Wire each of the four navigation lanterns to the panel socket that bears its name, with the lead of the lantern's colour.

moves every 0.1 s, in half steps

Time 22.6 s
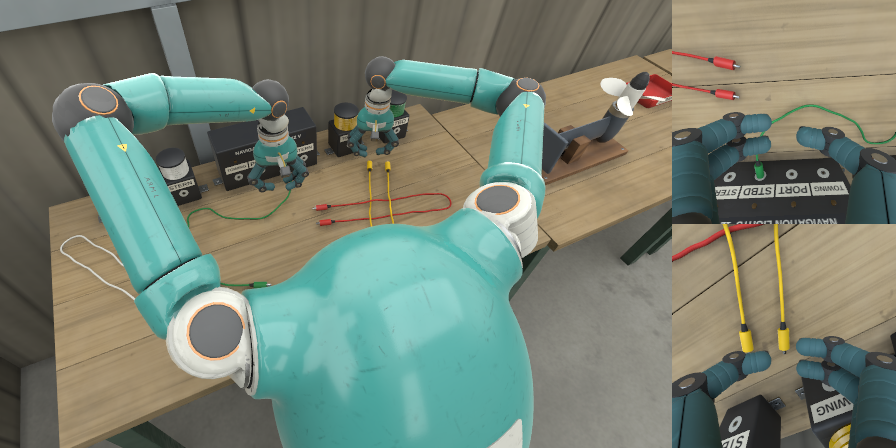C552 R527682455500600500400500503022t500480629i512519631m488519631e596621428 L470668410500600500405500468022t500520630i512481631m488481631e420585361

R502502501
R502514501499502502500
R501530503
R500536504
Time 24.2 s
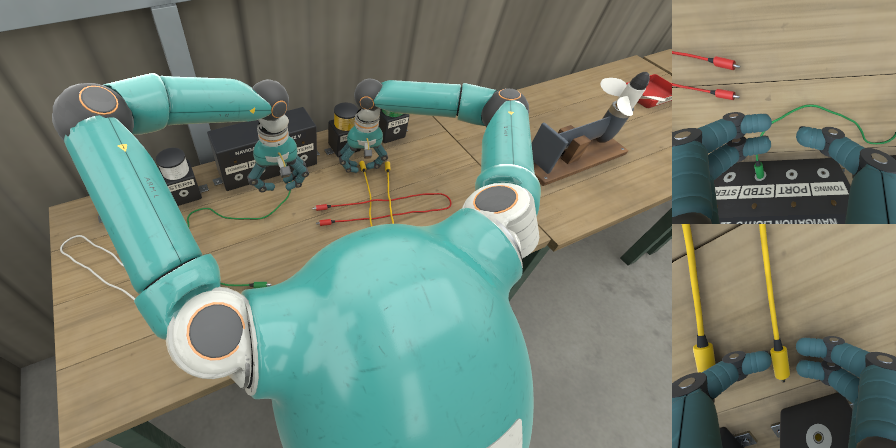C552 R522695455500600499400500490022t500480629i512519631m488519631e591628429 L470668410500600500405500468022t500520630i512481631m488481631e420585361

R503504499
R500504500
hold
hold
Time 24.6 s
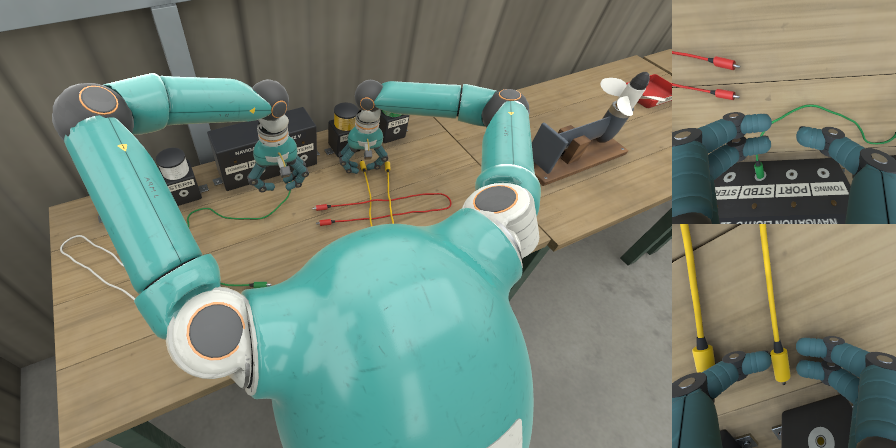C552 R522696455500600499400500490022t500480629i512519631m488519631e592628429 L470668410500600500405500468022t500520630i512481631m488481631e420585361

R500502500e500494500
R500504500
R500504500
hold
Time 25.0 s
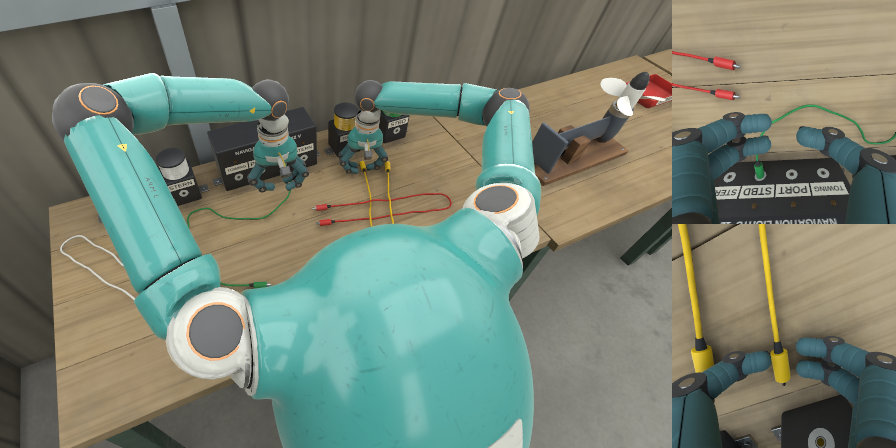C552 R522696455500600499400499490022t500480629i512519631m488518630e591628429 L470668410500600500405500468022t500520630i512481631m488481631e420585361

hold
Rt500504500i500496500m500496500
Rt500505500i500495500m500495500
hold
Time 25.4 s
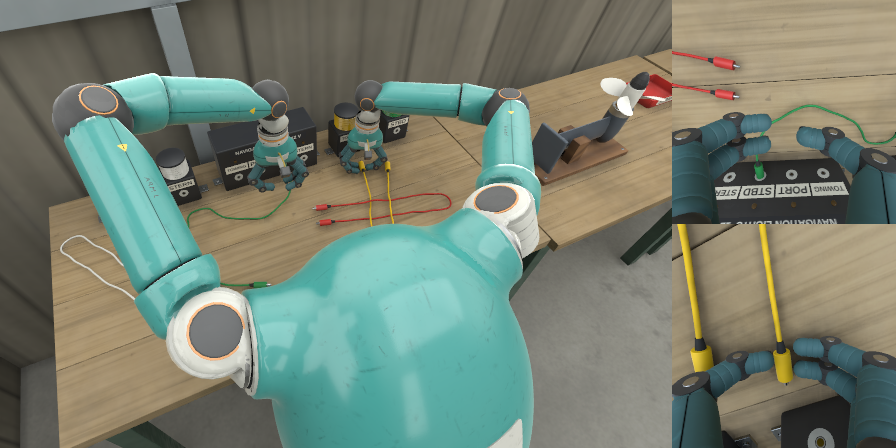C552 R522696455499600499400499490015t500483629i512515630m488515630e591628429 L470668410500600500405500468022t500520630i512481631m488481631e420585361

Rt500503500i500495500m500496500 L500500500
Rt500498500i500495500m500500501
Ri500495500
Rt500499500i500501500
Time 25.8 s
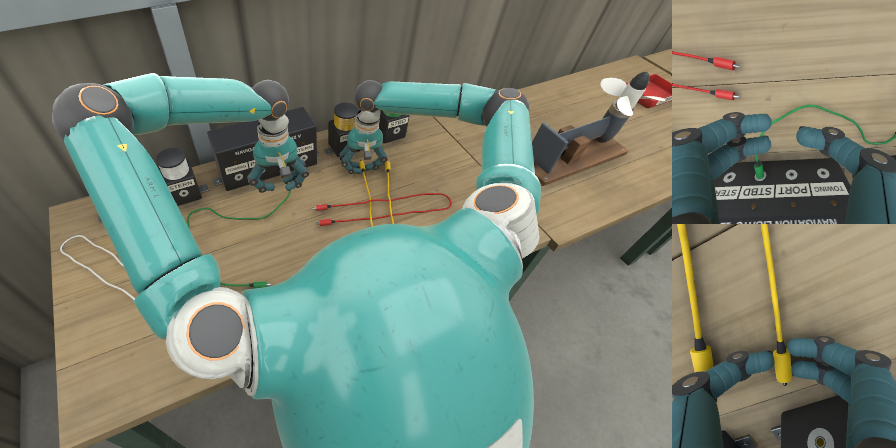C552 R521696455499600499400499490013t500483629i512511631m488514630e591628429 L470668410500600500405500468022t500520630i512481631m488481631e420585361

Rt500504499i500499499m500497499
Rt500509496i500496497m500494497
Rt500511495i500493496m500492496
R502500501i500493496
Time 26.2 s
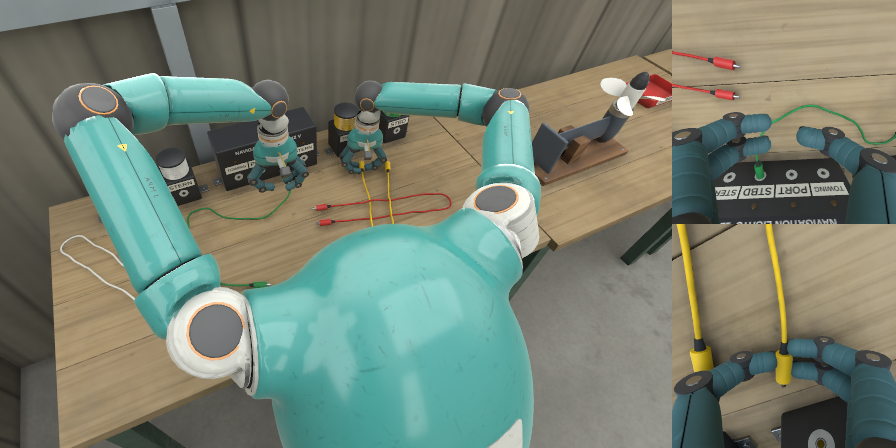C552 R522697455500600499400500490008t500486628i512511629m488513629e591628429 L470668410500600500405500468022t500520630i512481631m488481631e420585361

R502486501500498500500t500509496i500492497m500492497
R500468500502494501500
R498450499504482501500
R498440493506470500500t500509495i500491496m500491496
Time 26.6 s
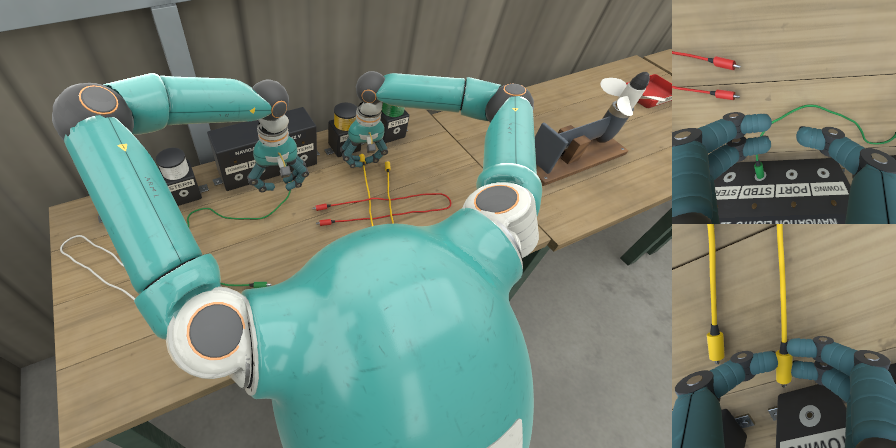C552 R522689455499600501402499481008t500487628i512510630m488512630e592625429 L470668410500600500405500468022t500520630i512481631m488481631e420585361

R501446470506462500500
R498464454506458502500
R486498486504472501500
R476526529
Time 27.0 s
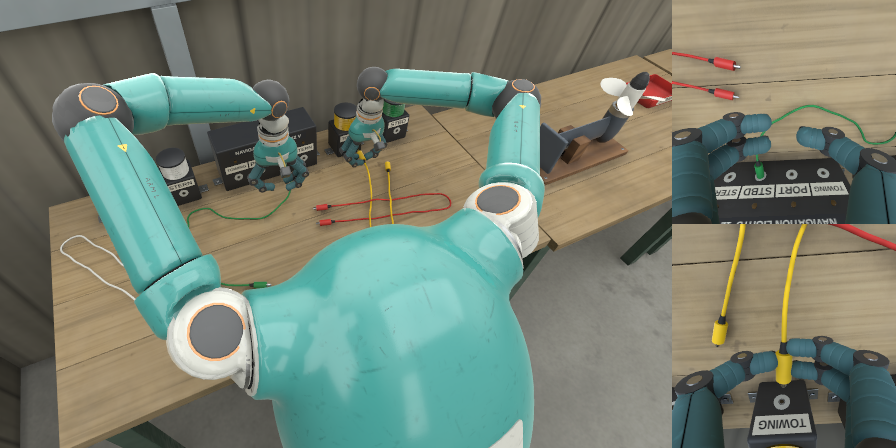C552 R520684451497600505409500458008t500487628i512510630m488512630e594622428 L470668410500600500405500468022t500520630i512481631m488481631e420585361

R476534544
R483526538e473510509
R490512520
hold
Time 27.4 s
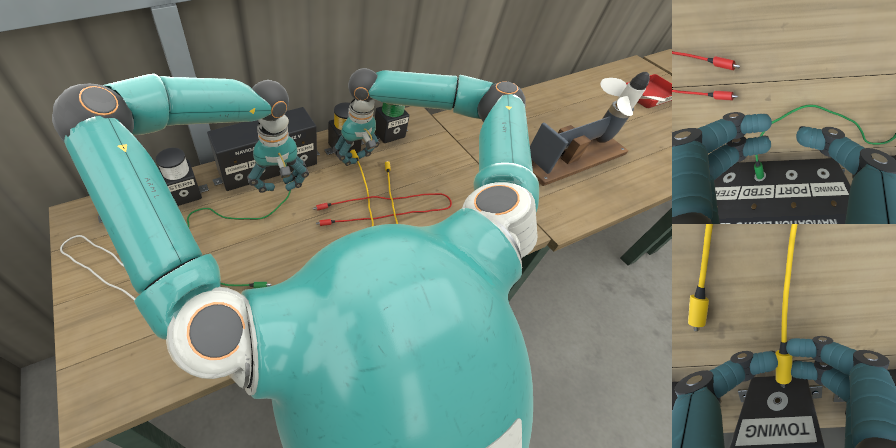C552 R516688457498600504409500458008t500487628i512510630m488512630e588625430 L470668410500600500405500468022t500520630i512481631m488481631e420585361

hold
hold
hold
R500502504500498500500
R501502509
